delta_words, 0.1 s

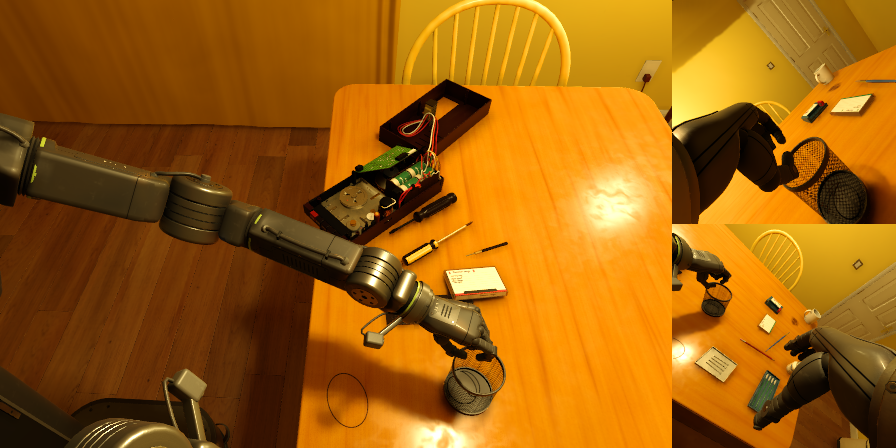R -47 507 75, 0 100 0, 100 0 -6, 81, tips 13 -10 103, 18 89 104, 3 90 105, -11 90 102, -24 88 86. L 193 679 298, 45 87 -19, -80 49 34, 5, tips 14 -27 90, 15 -52 91, 5 -37 62, -8 -34 56, -17 -33 50. Camera 808, -2 77 64, 100 2 0

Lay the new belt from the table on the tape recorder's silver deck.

R right 0 tipaway 0 L left 55 up 7 away 1 tipaway 2 ccw 4 tipleft 6 close 1t500500500i499500500m500500500r500500500l500500500
